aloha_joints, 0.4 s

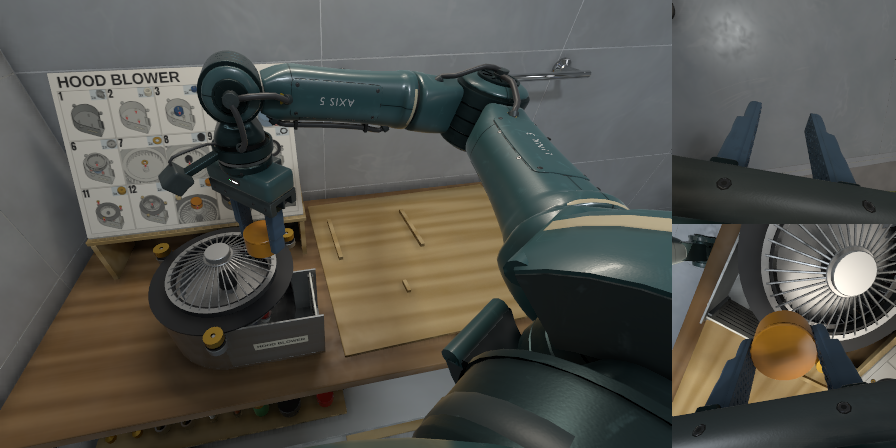R joints 96 47 -84 110 -83 98 138, 422 -182 1012, 0 0 -100, 96 29 0, 51. L joints -11 30 -88 28 -66 17 -152, -144 375 396, -42 -10 -90, -75 59 29, 41. Torso joints 377. Base. Head -40 40. Camera 95 -54 1314, 59 -49 -64, -64 -77 0
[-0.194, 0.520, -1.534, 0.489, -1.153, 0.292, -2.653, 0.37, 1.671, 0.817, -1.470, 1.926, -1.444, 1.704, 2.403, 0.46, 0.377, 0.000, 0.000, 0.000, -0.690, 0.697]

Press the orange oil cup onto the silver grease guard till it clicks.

[-0.193, 0.521, -1.536, 0.492, -1.154, 0.290, -2.649, 0.37, 1.713, 0.566, -1.455, 1.630, -1.436, 1.741, 2.365, 0.36, 0.376, 0.000, 0.000, 0.000, -0.689, 0.696]
